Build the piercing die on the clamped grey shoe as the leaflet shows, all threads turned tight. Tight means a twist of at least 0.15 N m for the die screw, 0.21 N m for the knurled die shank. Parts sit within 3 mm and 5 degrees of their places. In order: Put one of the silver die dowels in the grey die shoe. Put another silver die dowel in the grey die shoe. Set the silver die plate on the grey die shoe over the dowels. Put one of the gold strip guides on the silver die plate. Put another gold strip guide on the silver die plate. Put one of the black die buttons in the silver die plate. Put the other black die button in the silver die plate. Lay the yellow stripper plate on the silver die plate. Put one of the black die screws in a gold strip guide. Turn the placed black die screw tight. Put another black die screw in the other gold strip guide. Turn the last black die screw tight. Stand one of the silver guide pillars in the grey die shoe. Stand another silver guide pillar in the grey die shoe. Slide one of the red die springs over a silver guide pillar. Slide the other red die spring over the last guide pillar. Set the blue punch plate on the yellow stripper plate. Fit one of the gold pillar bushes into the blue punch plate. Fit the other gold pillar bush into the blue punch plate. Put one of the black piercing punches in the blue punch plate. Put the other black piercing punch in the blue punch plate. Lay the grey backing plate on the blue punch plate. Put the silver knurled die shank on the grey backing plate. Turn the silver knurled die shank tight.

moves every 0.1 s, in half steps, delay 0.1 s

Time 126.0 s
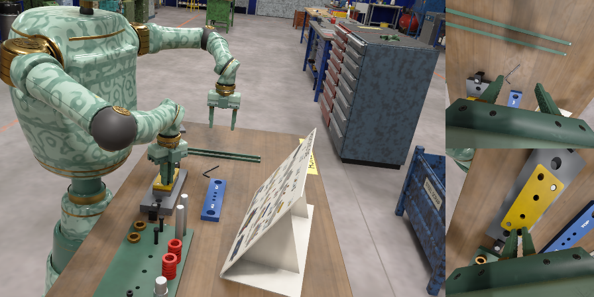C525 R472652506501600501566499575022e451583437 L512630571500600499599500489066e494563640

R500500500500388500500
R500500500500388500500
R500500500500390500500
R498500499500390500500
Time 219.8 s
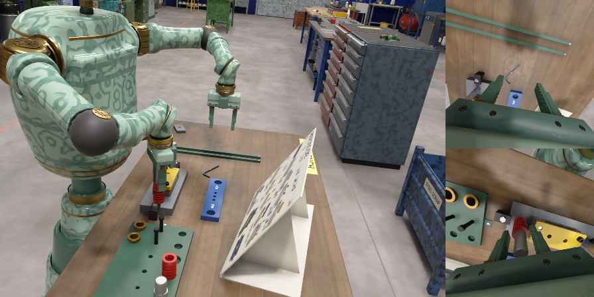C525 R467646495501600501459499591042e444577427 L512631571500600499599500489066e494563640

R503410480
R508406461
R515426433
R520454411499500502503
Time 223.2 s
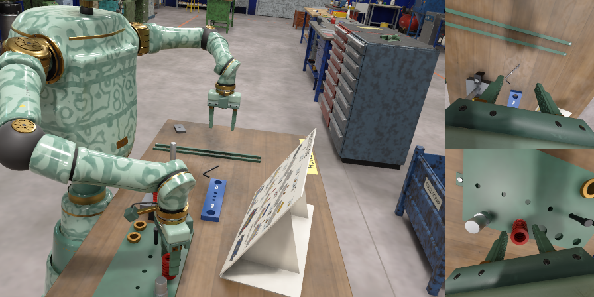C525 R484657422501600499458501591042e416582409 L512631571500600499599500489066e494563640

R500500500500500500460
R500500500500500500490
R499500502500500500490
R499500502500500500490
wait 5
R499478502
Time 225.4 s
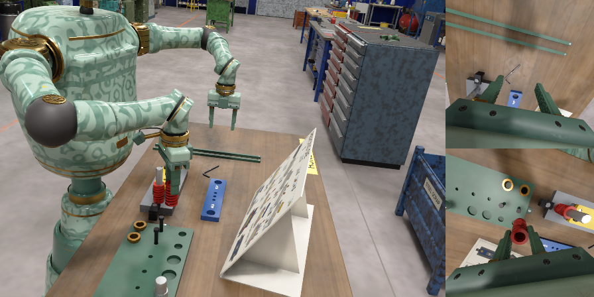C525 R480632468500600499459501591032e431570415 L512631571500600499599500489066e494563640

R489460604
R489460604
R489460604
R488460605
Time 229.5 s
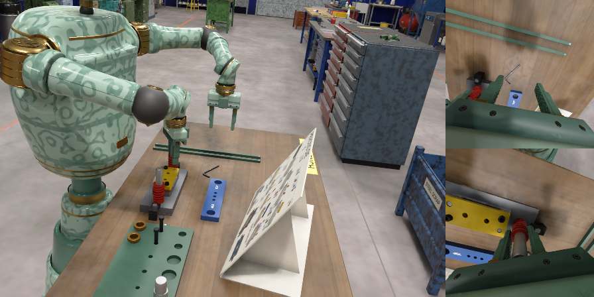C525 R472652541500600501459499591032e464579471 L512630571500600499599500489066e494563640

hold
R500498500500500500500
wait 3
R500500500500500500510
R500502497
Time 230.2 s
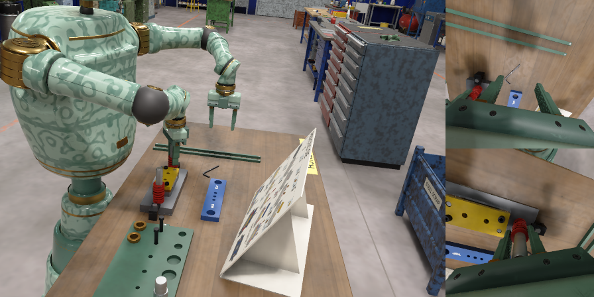C525 R472652541500600501459499591032e464579471 L512631571500600499599500489066e494563640

R500504497498500499500
hold
hold
hold
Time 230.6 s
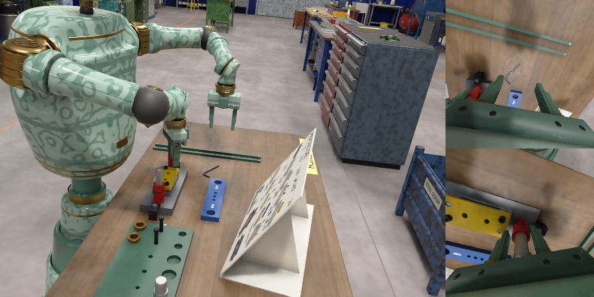C525 R473653541500600500459500591042e464579471 L512631571500600499599500489066e494563640

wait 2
R499480502
R499460502
R500442500
R502430497
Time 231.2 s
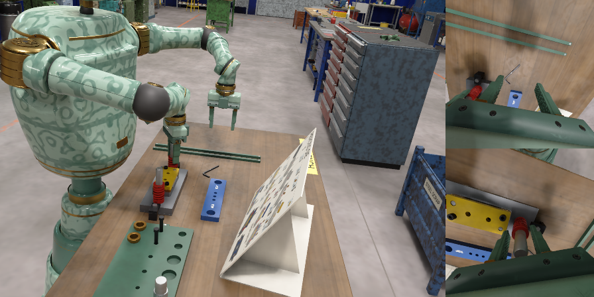C525 R473649541500600501459500591042e465576471 L512631571500600499599500489066e494563640

R511420489
R523416480499498502504
R535442472500484503500
R542478467502468501506
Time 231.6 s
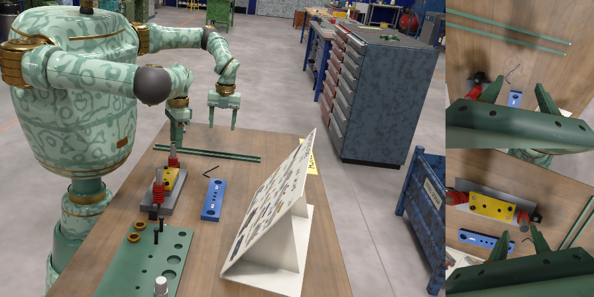C525 R476630538500600500457500590046e466563466 L512631571500600499599500489066e494563640

R541506464500456500500e494532475
R543520462500450500505
R548536459500448500500
R554548454500448500506
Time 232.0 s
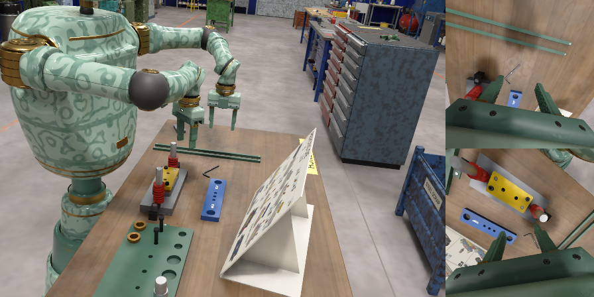C525 R486632530499600501430499571057e464571461 L512631571500600499599500489066e494563640

R558558449500448500500
R561562449500448500506
R557560451501448498500
R550554456501448498503
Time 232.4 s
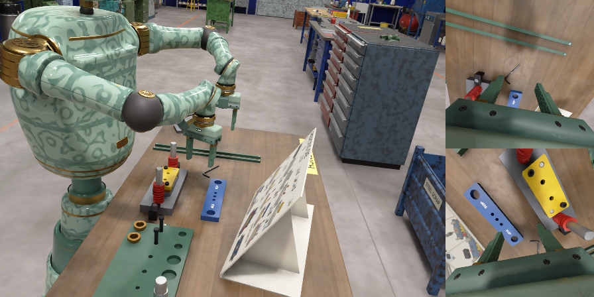C525 R499645520498600500408499539069e461583458 L513631571500600499599500489066e494563640

R544552461500456497500
R538554469500468497500
R526552480500484497500
R516546490
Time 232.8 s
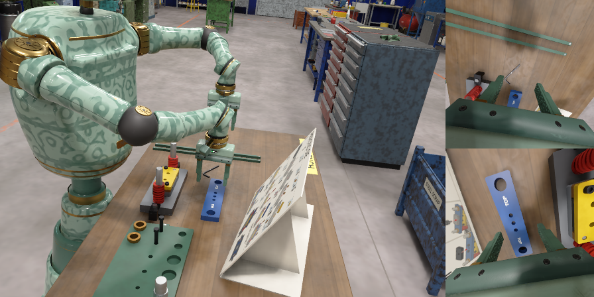C525 R508656512499600500401499511072e459591460 L512631571500600499599500489066e494563640

R507528495
hold
R500500500500500500500
hold
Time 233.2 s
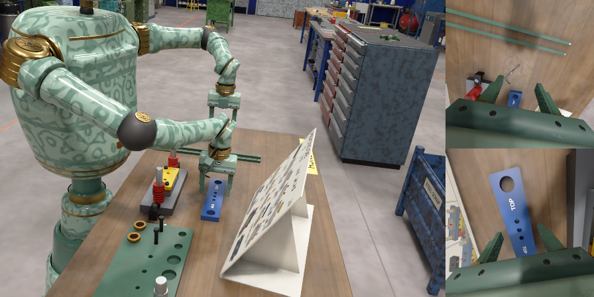C525 R509661511500600500401500511072e458593461 L512631571500600499599500489066e494563640

R499498502
hold
hold
hold
R502512501501498498500
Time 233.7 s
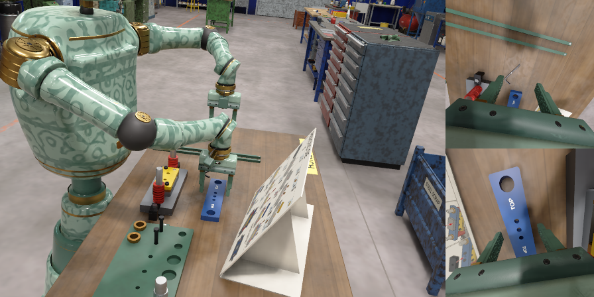C525 R509661511500600500401500511072e458593461 L512631571500600499599500489066e494563640

R502524504
R500530503
R499528502
R499518502
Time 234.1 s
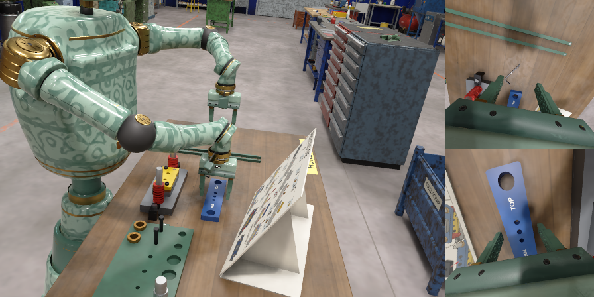C525 R510666511500600500400500510072e457596464 L512631571500600499599500489066e494563640

hold
hold
R498500499500500500460
R498500499500500500460
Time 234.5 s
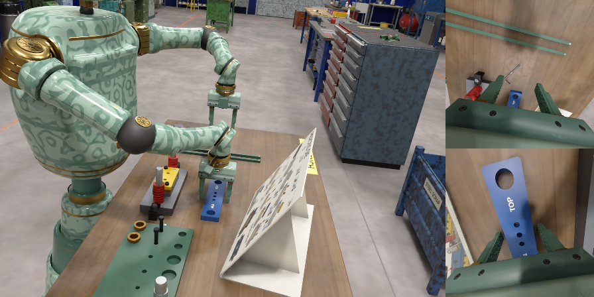C525 R510668512500600500400500510072e457596464 L512631571500600499599500489066e494563640

R498498499500500500460
R498498499500500500490
R500498500500500500490
R500498500500500500490
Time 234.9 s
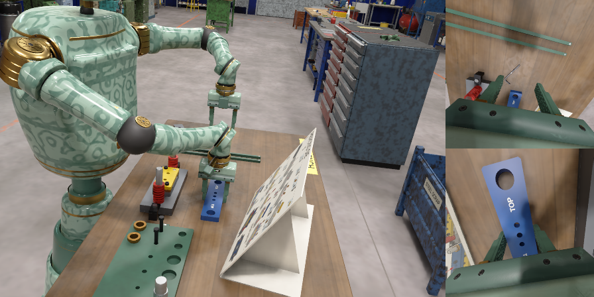C525 R510668512500600500400500510054e457596464 L512631571500600499599500489066e494563640

hold
hold
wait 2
R496478502
R489456504
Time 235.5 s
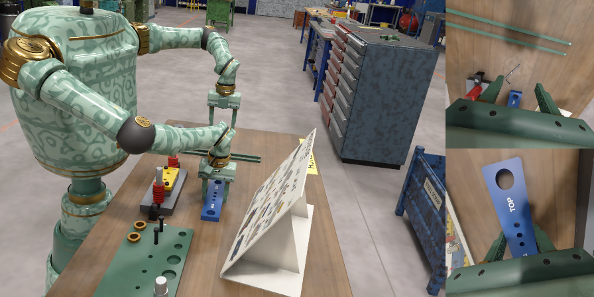C525 R509667512500600500400500510053e457596463 L513631571500600499599500489066e494563640

R477426513500500500500
R461410523
R452396528
R448398530
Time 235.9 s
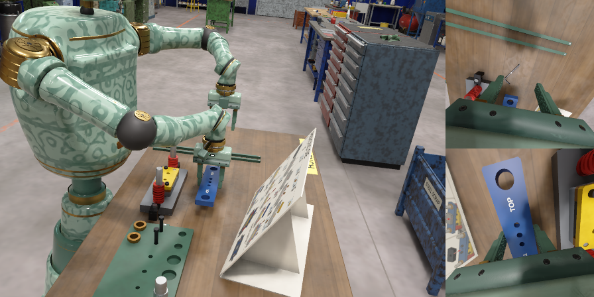C525 R503654514500600500401500511054e458591459 L513631571500600499599500489066e494563640

R448406530500498500500
R448414530
R457426525
R468442518501498498500
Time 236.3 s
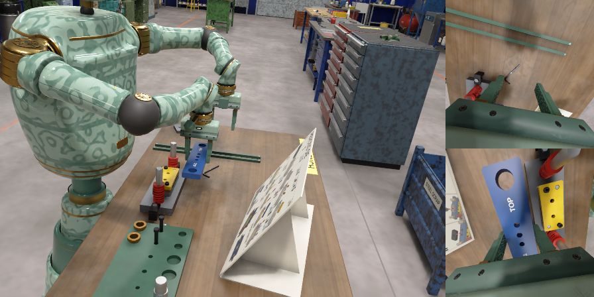C525 R492635521500600500401500510054e461577455 L513631571500600499599500489066e494563640

R483464509
hold
hold
hold
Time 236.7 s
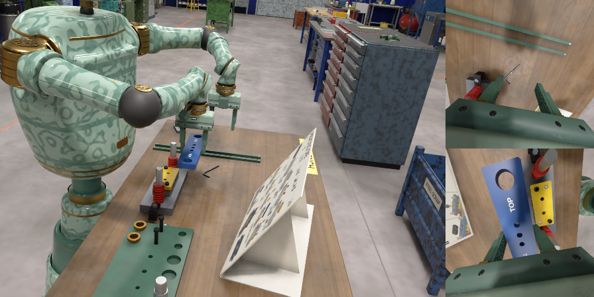C525 R490632521500600501400500510054e461574454 L513631571500600499599500489066e494563640

hold
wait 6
R474490497
R449490493
R425490489
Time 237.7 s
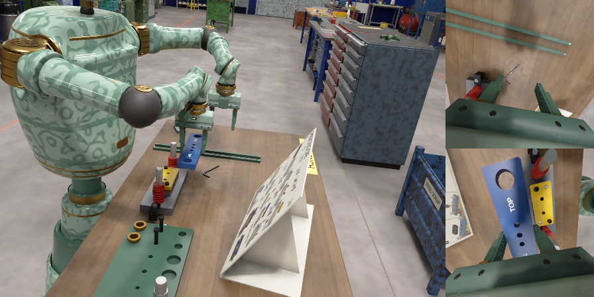C525 R486632521501600501400500510054e461574452 L513631571500600499599500489066e494563640

R416492487
R432498489497500500500
R458508495
R480526499e492532497
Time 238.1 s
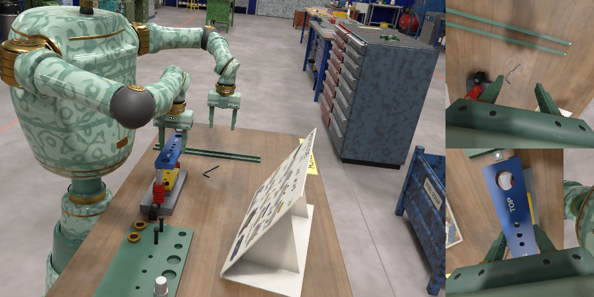C525 R472632519501600500400501510054e459573447 L512630570500600499599500489066e494563640

R493540499e490546500
R497544498e492540501
R498538499e493530499
R498518499e497514500
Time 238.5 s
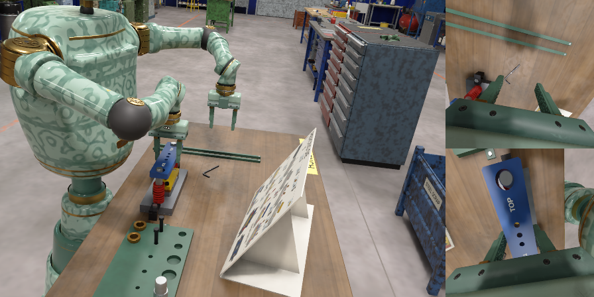C525 R470642519500600500400500510054e457583448 L513631570500600499599500489066e494563640

R499500502
R499490502
hold
hold
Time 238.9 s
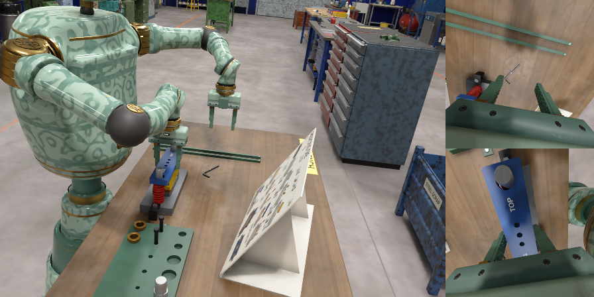C525 R470644519500600500400500510054e457584448 L513631571500600499599500489066e494563640

hold
R497494500
R497498500
R497502500
R500502500
R500502500
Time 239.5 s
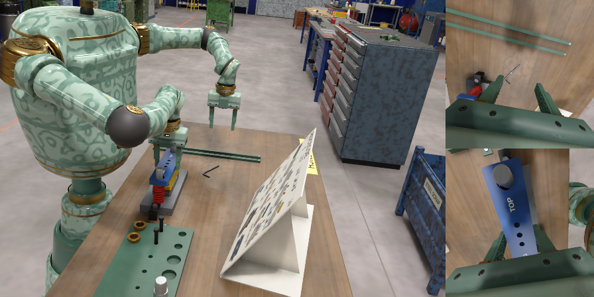C525 R470646519500600500400500510054e456585448 L513631571500600499599500489066e494563640

R498504499
R498506499
R498492499
hold
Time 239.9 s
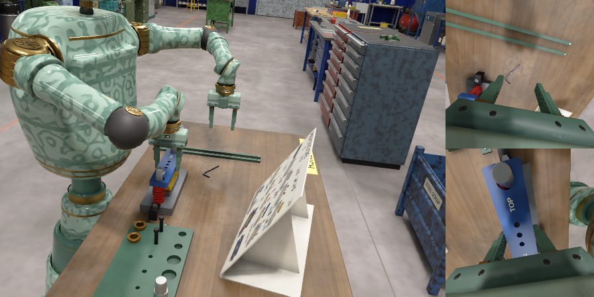C525 R470646519500600501400500509054e456585447 L512631571500600499599500489066e494563640

hold
R499492502
hold
hold
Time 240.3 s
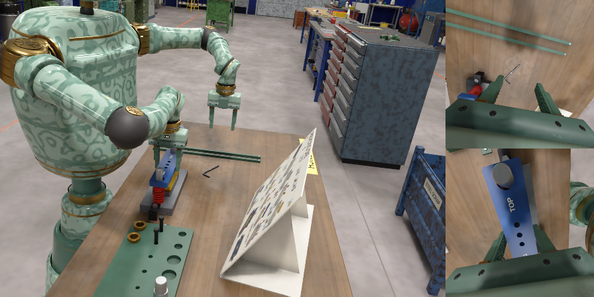C525 R470646519500600500400500510054e456585448 L513631571500600499599500489066e494563640

hold
R498500499500500500510
R498500499500502500509
hold
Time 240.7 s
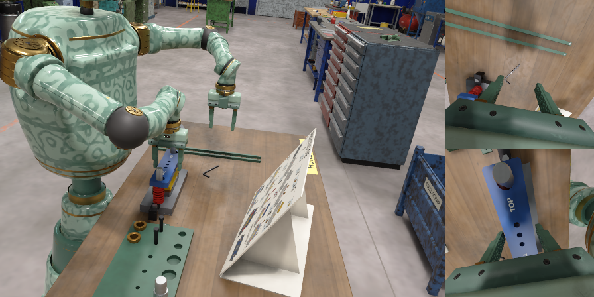C525 R470646519500600501401500510063e456585447 L512630571500600499599500489066e494563640

R498500499498500499500
hold
hold
hold
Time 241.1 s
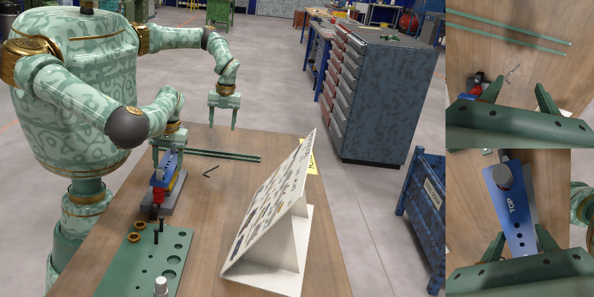C525 R470646519501600500401501510063e456585448 L512631571500600499599500489066e494563640

R499500502
hold
hold
hold
R498480499
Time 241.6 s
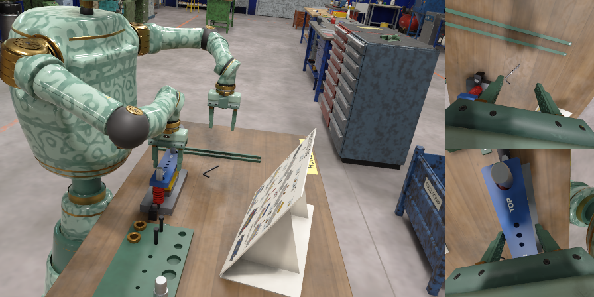C525 R470646519501600500401501510063e456585448 L512631571500600499599500489066e494563640

R498458496
R497440485
R492434471500498500500
R488444450500490500500
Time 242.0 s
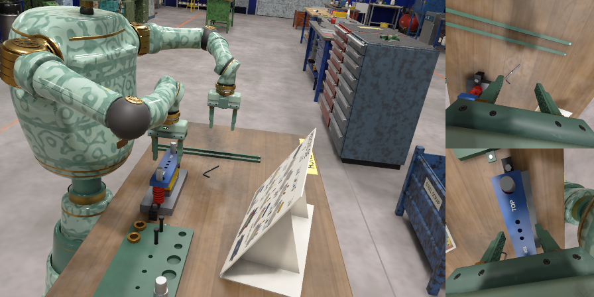C525 R470635516501600500400501510063e457576444 L513631571500600499599500489066e494563640

R487462436500480503496e468482441
R485478429500468503500
R484490426499458502500
R483496418499456502500
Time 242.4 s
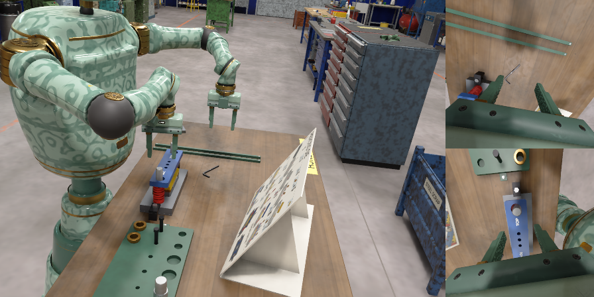C525 R467630501501600501401501488059e448574431 L512631571500600499599500489066e494563640

R481498408499456502496
R479504404500456500500
R481510408500454500500
R482518422499454502500
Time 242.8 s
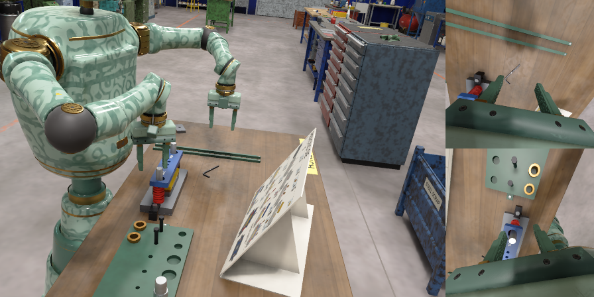C525 R463631481501600501410501456055e431577416 L512631570500600499599500489066e494563640

R485526435497458500500
R487546439497472500500
R488568442499486502497
R489584453
